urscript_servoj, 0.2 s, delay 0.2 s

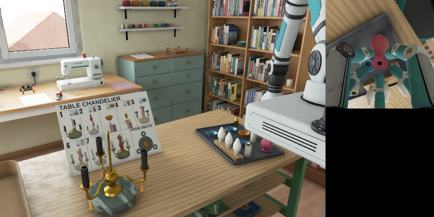R joints 32 35 125 0 21 -122, 410 -220 150, 0 0 -100, 0 100 0, 41, tips 0 -29 146, 27 -9 146, 16 23 146, -16 22 146, -27 -9 146. Torso joints 850. Base. Camera -332 748 628, 82 -46 -34, -49 -87 -1
servoj([0.5626, 0.6027, 2.1742, -0.0031, 0.3657, -2.1304])
rq_move(190)
set_thumb([0.000, -0.029, 0.146])
set_index([0.027, -0.009, 0.146])
set_middle([0.016, 0.023, 0.146])
set_ring([-0.016, 0.022, 0.146])
set_little([-0.027, -0.009, 0.146])
set_torso([0.850])
set_base([0.000, 0.000, 0.0000])

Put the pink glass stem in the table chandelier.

servoj([0.5626, 0.6675, 2.1558, -0.0031, 0.3186, -2.1304])
rq_move(212)
set_thumb([0.000, -0.021, 0.144])
set_index([0.017, -0.005, 0.143])
set_middle([0.010, 0.014, 0.142])
set_ring([-0.010, 0.014, 0.142])
set_little([-0.017, -0.005, 0.143])
set_base([0.000, 0.000, -0.0004])
